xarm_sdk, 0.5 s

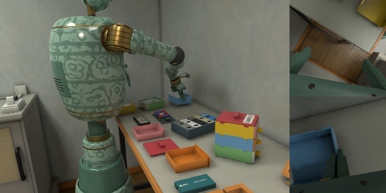R 585 -81 52, 37 -13 -92, -33 -94 -1, 2. L 373 322 115, 0 -34 -94, -100 3 -1, 110. Base. Camera -464 -1064 454, 58 78 -25, 79 -61 -6
right.set_servo_cartesian([584.8, -80.6, 51.9, -179.7, -23.2, -19.4])
right.set_gripper_position(17)
left.set_servo_cartesian([372.8, 321.8, 114.9, -179.4, -19.8, -91.8])
left.set_gripper_position(850)
base.move(0.0, 0.0, 0.0)

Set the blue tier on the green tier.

right.set_servo_cartesian([570.5, -66.9, 99.4, -179.7, -23.3, -5.5])
right.set_gripper_position(0)
left.set_servo_cartesian([372.7, 321.6, 115.0, -179.4, -19.8, -91.8])
